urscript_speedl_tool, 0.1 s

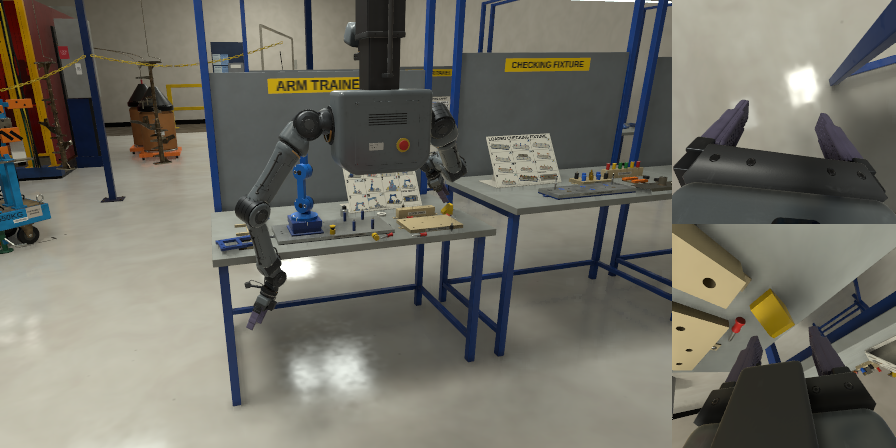R 559 605 2292, 52 85 7, 27 -23 94, 68. L -340 937 1616, -42 88 -19, 16 28 95, 94. Base. Camera 1456, 0 31 95, 100 2 0

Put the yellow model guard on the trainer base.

speedl(in_tool([0.055, -0.031, 0.032, -0.01, -0.10, -0.94]), a=5) # right
rq_move(70) # right
speedl(in_tool([0.000, 0.000, 0.000, 0.00, 0.00, 0.00]), a=5) # left
rq_move(0) # left
set_base([0.000, 0.000, 0.00])
